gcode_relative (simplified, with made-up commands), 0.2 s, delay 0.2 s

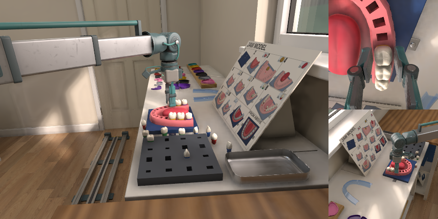R 587 -593 58, 0 1 -100, 96 27 0, 31. Base. Camera -227 -573 338, 93 1 -36, -1 -100 -6

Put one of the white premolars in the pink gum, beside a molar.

G91 G1 X-14.0 Y2.5 Z12.5 A-0.4 B0.1 C-4.5 S30.5
